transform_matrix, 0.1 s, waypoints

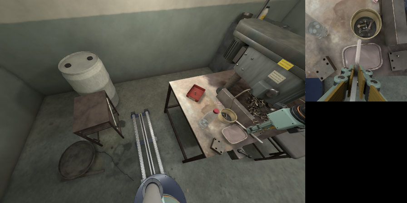R 671 333 195, -5 7 -100, 98 -17 -6, 11. Base. Camera -2 279 841, 14 55 -83, 97 -24 0
matrix: 0.170 0.984 -0.052 0.671 0.983 -0.166 0.073 0.333 0.064 -0.063 -0.996 0.195; gripper: 0.011
base: 0.000 0.000 0.000

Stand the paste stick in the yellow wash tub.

matrix: 0.058 0.997 -0.048 0.678 0.996 -0.061 -0.059 0.358 -0.062 -0.045 -0.997 0.200; gripper: 0.000
base: 0.000 -0.001 0.000
